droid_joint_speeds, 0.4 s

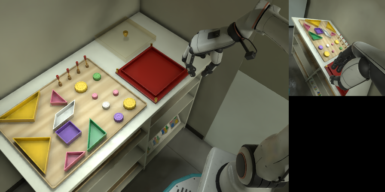R joints 68 -10 124 19 76 -116, 325 -295 288, 0 1 -100, 99 16 0, 19, tips 22 45 177, 34 84 178, 9 85 178, -14 57 94, -30 56 85. Torso joints 530. Base. Camera 286 408 1044, 19 -55 -81, -92 -38 4

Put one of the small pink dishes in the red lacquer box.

[-0.62, 0.07, -0.07, 0.15, -0.40, 0.53, 1.00, 0.003, 0.036, -0.012, -0.004, -0.021, -0.006, 0.000, -0.022, -0.008, 0.000, 0.002, -0.010, 0.001, 0.000, -0.008, 0.000, 0.000, 0.000, 0.000]
